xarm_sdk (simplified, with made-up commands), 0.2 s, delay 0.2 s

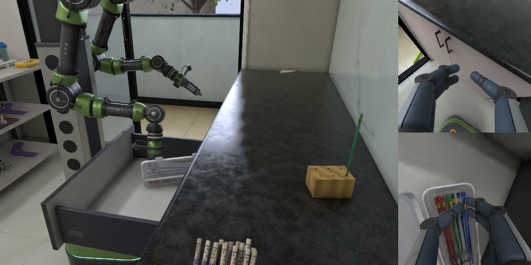R 270 -216 61, -19 27 -94, -24 92 31, 2, tips 0 -10 145, 12 9 147, -12 9 147. L 420 218 248, 69 32 -64, 42 -91 0, 20, tips 0 20 145, 12 -18 147, -12 -18 147. Base. Camera 557 -1309 727, -8 91 -42, 100 8 -1
right.set_servo_cartesian([269.7, -216.4, 60.6, 161.9, -6.4, -163.5])
right.set_gripper_position(11)
right.move_thumb(0.0, -9.8, 145.3)
right.move_index(11.5, 9.0, 146.9)
right.move_middle(-11.5, 8.7, 146.7)
left.set_servo_cartesian([419.6, 218.0, 247.6, -179.8, -49.9, 24.8])
left.set_gripper_position(136)
left.move_thumb(0.0, 19.5, 145.0)
left.move_index(11.5, -17.7, 146.9)
left.move_middle(-11.5, -17.8, 146.8)
base.move(0.0, 0.0, 0.0)

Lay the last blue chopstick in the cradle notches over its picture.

right.set_servo_cartesian([269.5, -215.9, 51.9, 162.1, -6.6, -163.6])
right.set_gripper_position(0)
right.move_thumb(0.0, -1.6, 141.9)
right.move_index(11.5, 2.1, 144.2)
right.move_middle(-11.5, 1.2, 143.9)
left.set_servo_cartesian([419.5, 218.0, 247.6, -179.7, -49.8, 24.8])
left.set_gripper_position(133)
left.move_thumb(0.0, 19.6, 145.0)
left.move_index(11.5, -17.6, 147.0)
left.move_middle(-11.5, -17.7, 146.8)
base.move(0.0, -0.1, 0.0)
